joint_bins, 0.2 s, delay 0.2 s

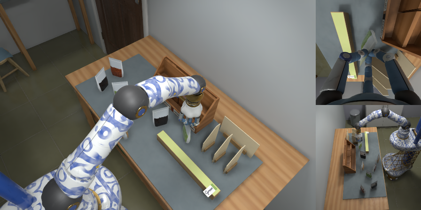R joints -1 49 0 74 0 57 34, 629 3 163, 0 0 -100, 83 -55 0, 0, tips 0 -9 146, 6 4 146, -6 4 146. Torso joints 565. Base. Camera 117 -352 1078, 41 45 -79, 74 -67 0

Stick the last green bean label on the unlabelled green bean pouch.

126 130 127 132 127 121 129 0 128 128 128 128 128 128 128 128 128 128 128 128 128
